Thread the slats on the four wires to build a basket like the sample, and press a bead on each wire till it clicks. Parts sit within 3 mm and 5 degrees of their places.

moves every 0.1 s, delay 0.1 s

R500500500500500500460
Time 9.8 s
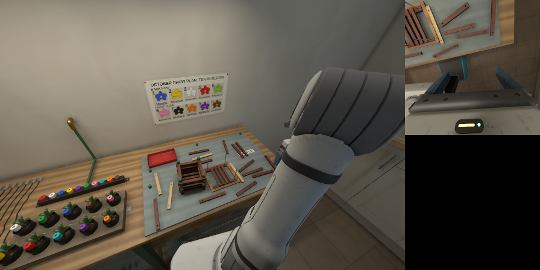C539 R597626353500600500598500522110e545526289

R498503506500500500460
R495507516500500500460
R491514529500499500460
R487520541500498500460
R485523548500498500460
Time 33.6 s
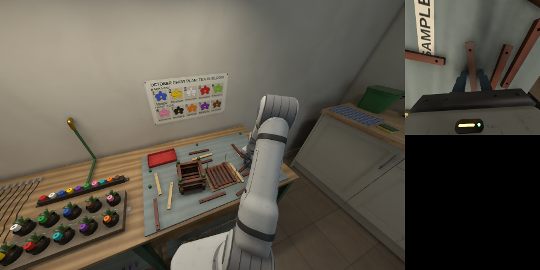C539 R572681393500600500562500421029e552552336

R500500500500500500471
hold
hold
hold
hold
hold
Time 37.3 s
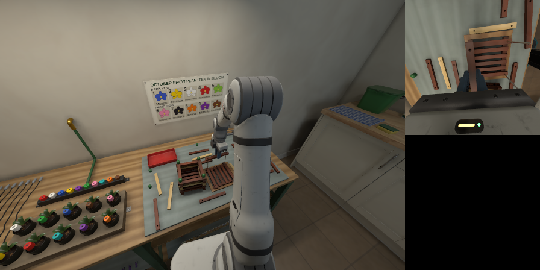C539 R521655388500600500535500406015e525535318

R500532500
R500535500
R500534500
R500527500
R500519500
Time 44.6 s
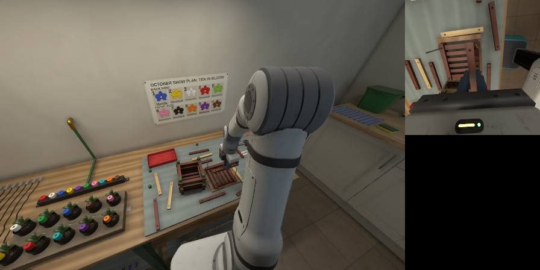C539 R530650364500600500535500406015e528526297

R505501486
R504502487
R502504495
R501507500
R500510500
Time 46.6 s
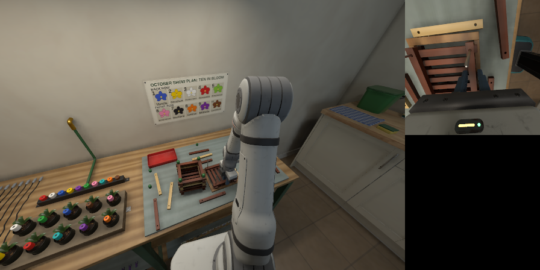C539 R532676360500600500536500407029e530535317

R500497499
R500489499
R500478500
R501465500
R502455500500499500500
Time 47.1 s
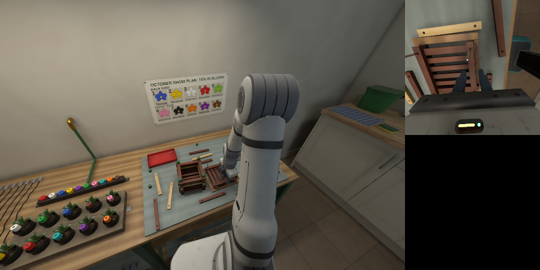C539 R532667360500600500536500407029e530531308

R508451499500497500500
R516454497500495500500
R529466493499494500500
R540480491499493500500
R547496490500493500500
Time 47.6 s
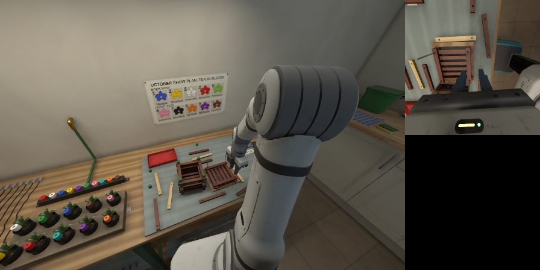C539 R541648358500600500543500410029e531525292

R548509489500494499500
R541523490500495499500
R531534493500495499500
R517543496
R506546498
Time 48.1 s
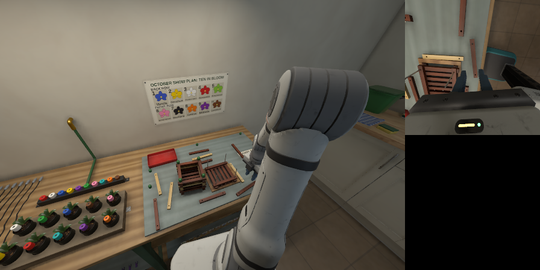C539 R562660353500600501552501414029e540528299

R500539499
R500527500
R500513500500500500500
hold
R500500500
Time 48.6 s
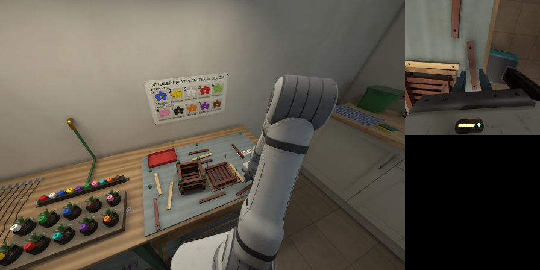C539 R562672353500600500552500415029e545533310

hold
R500501500
R500506500
R500513500
R500517500
R500518500
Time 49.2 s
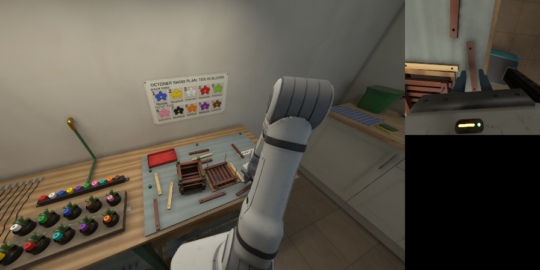C539 R562677353500600500552500415029e546535314

R500515500
R500510500
R500505500
hold
hold
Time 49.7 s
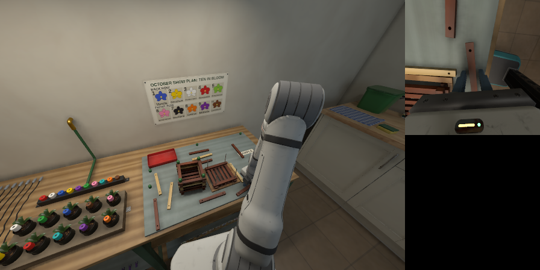C539 R562682353500600500552500415029e548538318

hold
R500500500500500500471
hold
hold
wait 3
R500494499
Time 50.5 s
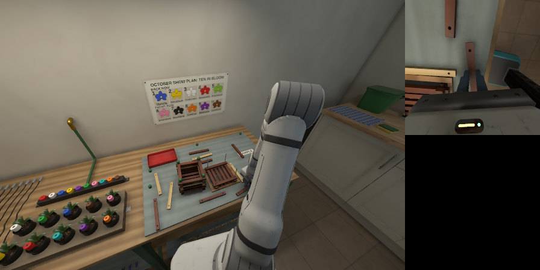C539 R562682353500600500552500415015e548538318

R500484499
R500471500
R500458500
R499454501500496500500
R497458501500489500500
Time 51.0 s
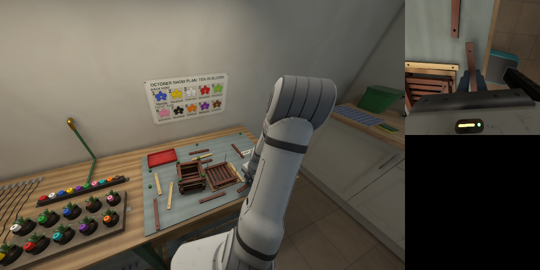C539 R562670353500600500552500415015e544532308

R495465503499484500500
R492472504499482500500
R488477504500481500500
R485480505500481500500
R482483507500482500500
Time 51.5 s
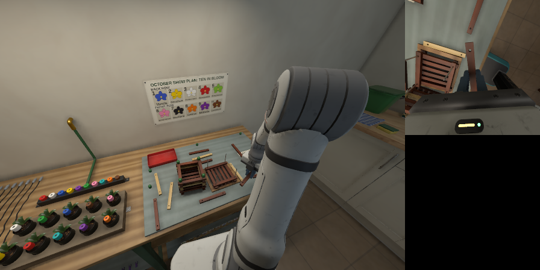C539 R558651354500600500576500434015e536525293

R480487508500482500500
R478490508500481501500
R476493509500481501500
R476497509500482500500
R476499509500482500500
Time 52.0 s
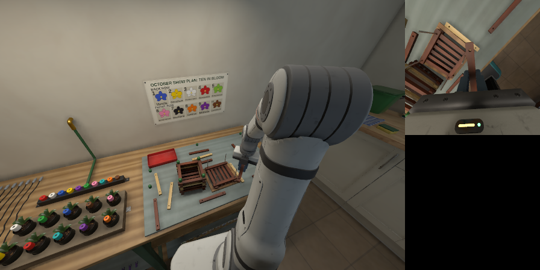C539 R546646359500600500593500464015e532525291

R476500509500482500500
R475502509500481501500
R475503509500481501500
R476502509500482500500
R476502509501482500500
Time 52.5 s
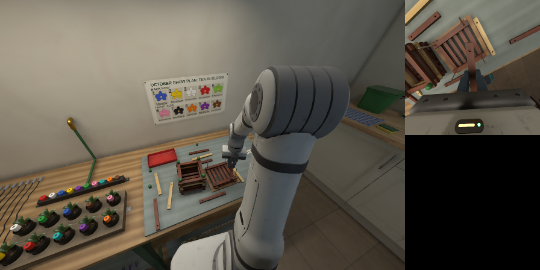C539 R534646363500600500600500494015e529525294

R476503509500482500500
R475503509500482500500
R475503510500482501500
R476504509500485501500
R478505508500491500500
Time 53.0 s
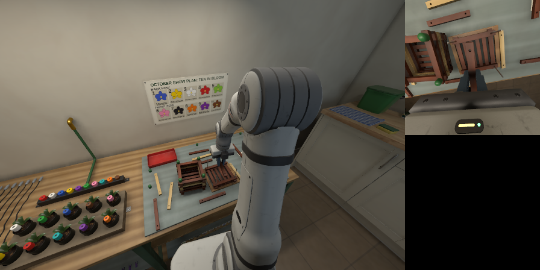C539 R520648368500600500596500530015e525527300

R483504506500496500500
hold
hold
hold
hold
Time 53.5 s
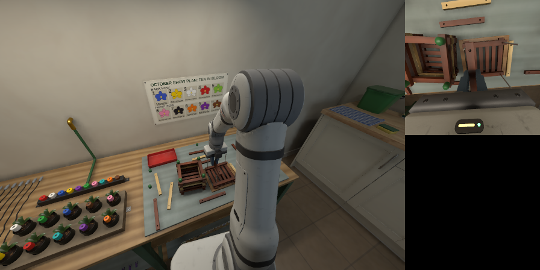C539 R515649370500600500594500535015e523528302

R494501498
R489501496
R491503496
R497505498500499500500
R500507500
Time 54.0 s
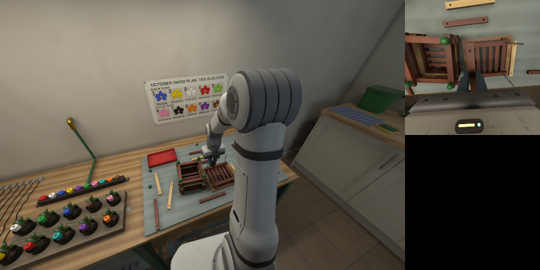C539 R512650369500600500594500535015e522528302

R500509500
R500512500
R500516500
R500523500
R500528500
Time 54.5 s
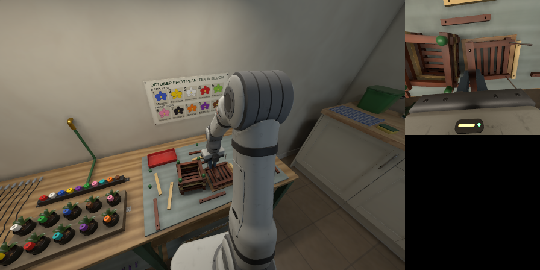C539 R511657369500600500593500536015e521531308

R500530500
R500529500
R500524499
R500516499
R500508500
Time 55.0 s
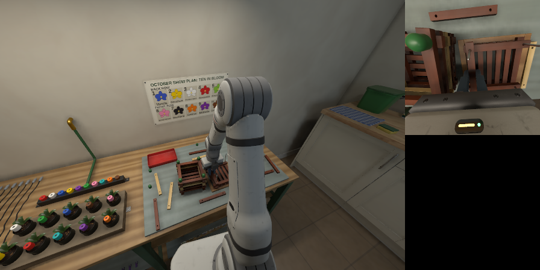C539 R511671369500600500593500536015e519536318

R500502500
hold
R500500500500500500500
R500500500500500500514
hold
hold
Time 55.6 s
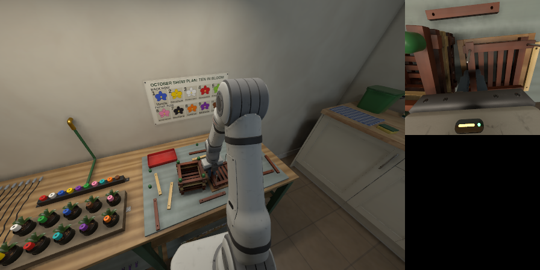C539 R511673369500600500593500536017e519536319

hold
R500498500
R500489500
R501479501
R504466504
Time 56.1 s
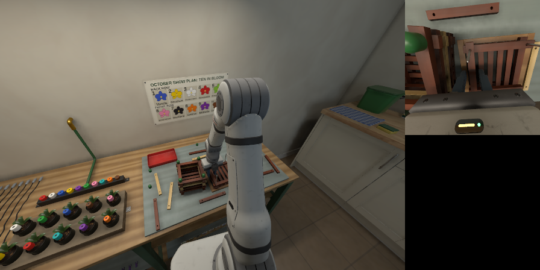C539 R511670369500600500593500536029e520534315

R508457509
R514457517
R521463525
R528474532
R532484537
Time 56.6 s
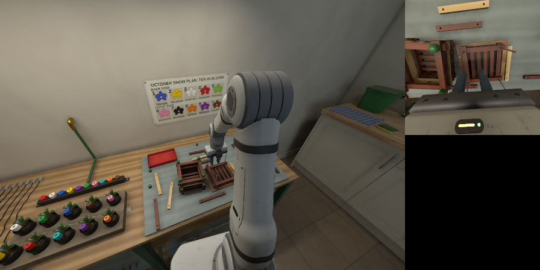C539 R519650378500600500593500536029e525530308

R534492539
R535496540
R535498540
R535500540
R535503539
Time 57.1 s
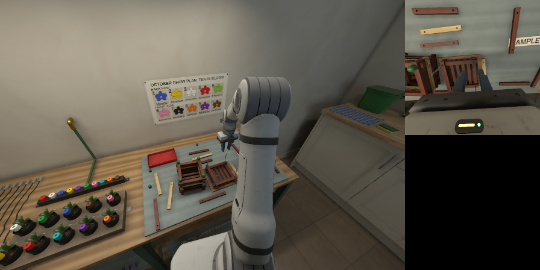C539 R537646398500600499593500536029e532538322

R535506539
R534510539
R532516538
R530523535
R527530531
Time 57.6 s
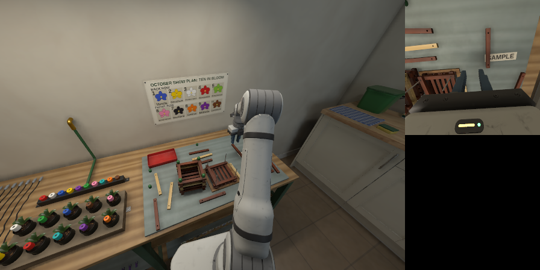C539 R555651419500600499593500536029e541553339

R521537524
R515541517
R508535509
R503525503
R500513500
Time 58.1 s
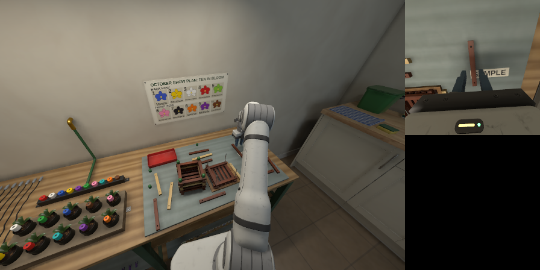C539 R563670428500600499593500536029e546567349

hold
hold
hold
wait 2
R500506500
R500513500
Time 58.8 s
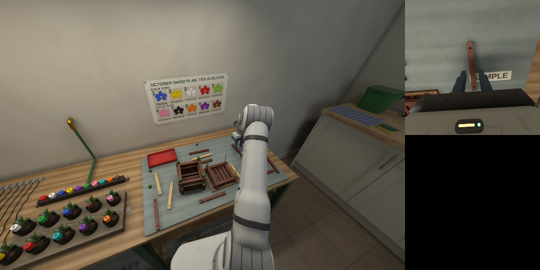C539 R563672428500600500593500536029e546567350

R500518500
R500517500
R500514500
R500510500
R500505500
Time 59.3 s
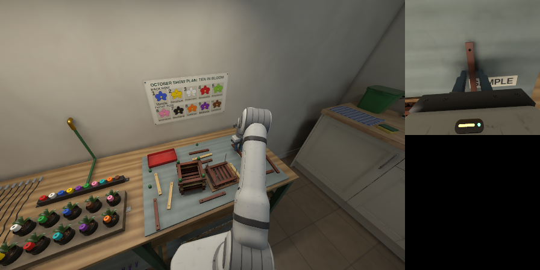C539 R563681428500600500593500536029e546571352

hold
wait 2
R500499500500500500471
hold
hold
R500500500
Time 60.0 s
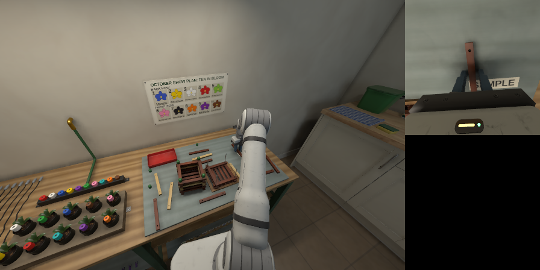C539 R563681428500600500593500536027e546571352

hold
hold
R500495499
R499486497
R495476489
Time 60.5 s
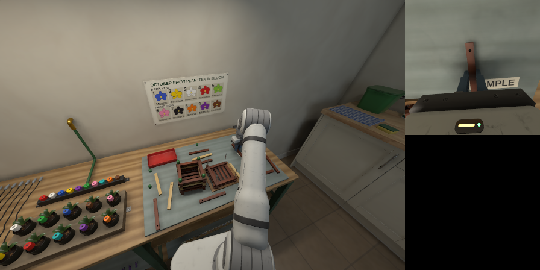C539 R563680428500600500593500536015e546570351

R489471476
R485469466
R483470460
R483471458
R482472458
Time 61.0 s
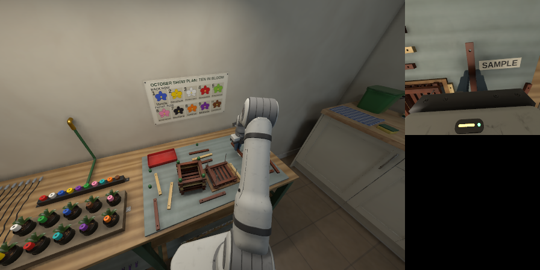C539 R556665413500600501593500536015e541550337

R482472457
R481473457
R481476457
R482479458
R485485464
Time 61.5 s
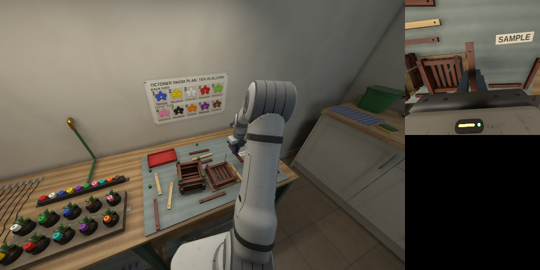C539 R548652393500600501593500536015e536537320

R489494474
R494501486
R498502495
hold
hold
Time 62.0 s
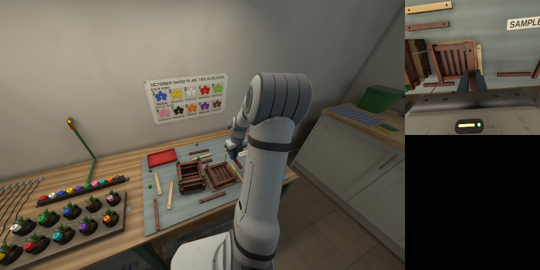C539 R543649381500600500593500536015e533531310

R494501498500501500500
R489502496
R490503496
R496504498
R500507500
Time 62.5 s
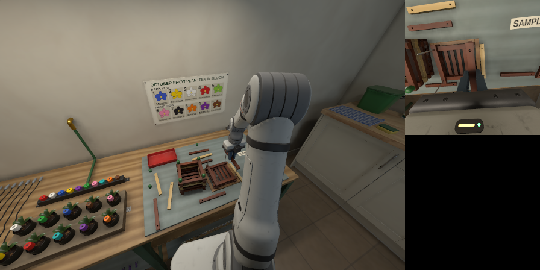C539 R539650380500600500594500535015e532531310

R501509500
R500512500
R500516500
R500522500
R500528500
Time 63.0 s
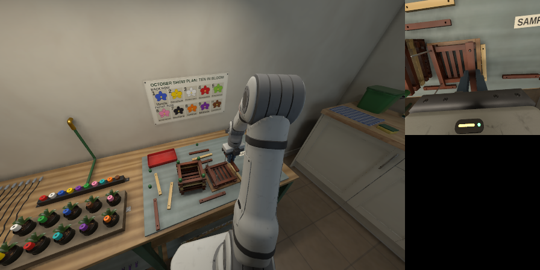C539 R539657380500600500594500535015e532534315

R500530500
R500529500
R500523499
R500516499
R500508500
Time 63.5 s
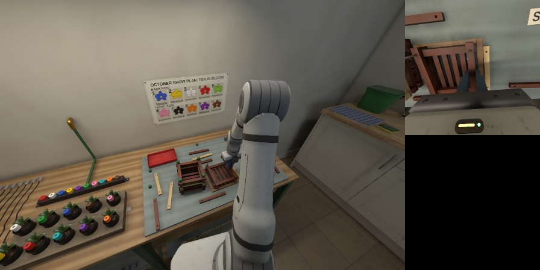C539 R539670380500600500594500535015e533538323

hold
hold
R500500500500500500514
hold
hold
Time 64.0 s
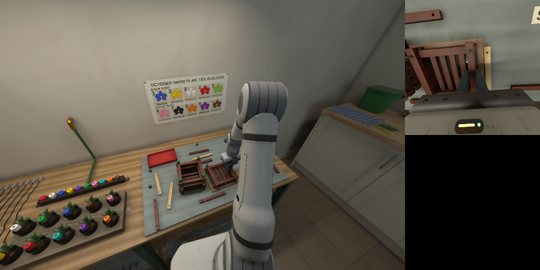C539 R539672380500600500594500535026e534539324

hold
R500498500
R500489500
R497477500
R488465498
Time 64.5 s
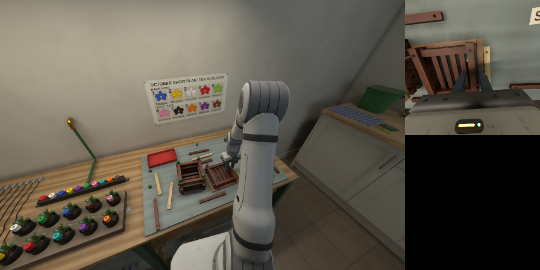C539 R539668380500600500594500535029e533537321

R476459496
R464461494500499500500
R456468493
R451475493500499500500
R448479492
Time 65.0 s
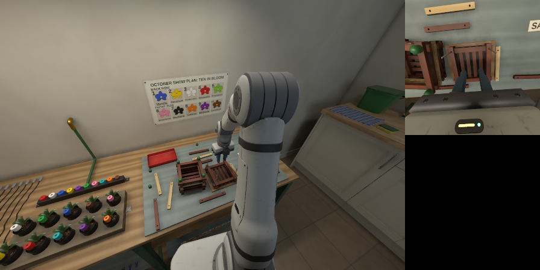C539 R520650377501600500593499536029e525530307

R447483492500499501500
R446486492500498501500
R445488492
R445490491
R445492491499499501500
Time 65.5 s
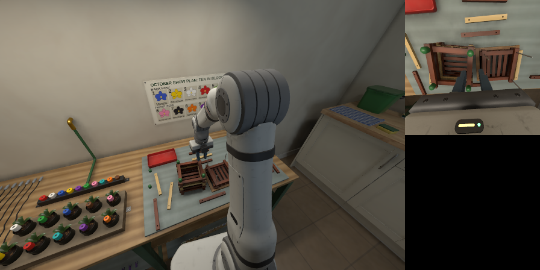C539 R491642372501600501593499538029e516528301

R445494492
R444496492500499501500
R444499492500499500500
R444503491500499500500
R445508492
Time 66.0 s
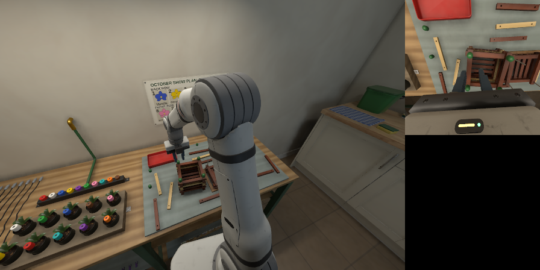C539 R465640368501600500592499539029e507530302

R447515492500499501500
R450522492
R455531494500498501500
R463539495
R474547496
